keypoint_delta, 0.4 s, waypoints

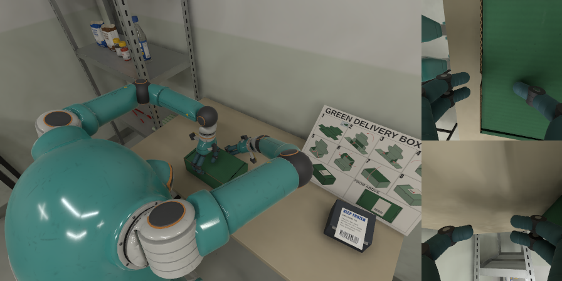R 56 761 740, -44 64 63, -82 0 -57, 46, tips 0 -32 129, 12 31 130, -12 31 131. L -67 694 569, -9 99 -10, 65 14 75, 58, tips 0 38 138, 12 -37 138, -12 -37 139. Base. Camera 1573, -5 70 72, 100 7 0

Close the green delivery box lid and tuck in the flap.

R500500500504501503497501498t500500500i500500500m500500500 L503507501497502497491494491t500500501i500499500m500500500 B500500500
